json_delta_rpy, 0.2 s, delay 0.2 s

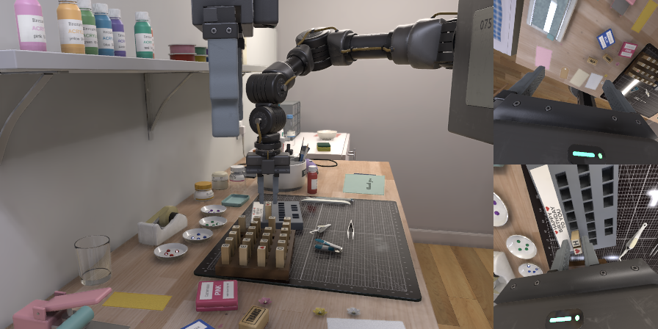R 502 -347 787, 0 0 -100, -100 5 0, 24. L 559 298 1070, 0 0 -100, 0 -100 0, 110. Base. Camera 537 675 1106, 2 -98 -22, -100 -2 -2

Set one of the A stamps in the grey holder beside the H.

{"right": {"position": {"x": -4.6, "y": 13.9, "z": 7.5}, "rotation": {"roll": 0.1, "pitch": -0.1, "yaw": 15.7}}}
